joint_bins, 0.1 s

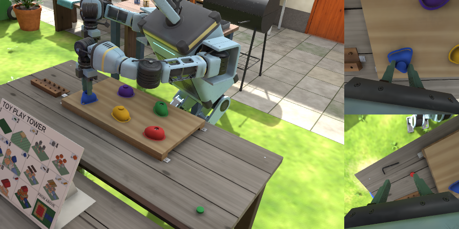R joints 128 73 -77 129 103 -103 57, 386 -325 955, 0 0 -100, -1 100 0, 62. L joints 121 -3 -83 67 86 -96 70, 541 -72 890, 0 0 -100, -1 100 0, 33. Torso joints 335. Base. Camera 1158 1195 1684, -56 -62 -54, -78 62 9

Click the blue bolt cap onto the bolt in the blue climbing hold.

128 128 128 128 128 128 128 143 128 128 128 128 128 128 128 35 128 128 128 128
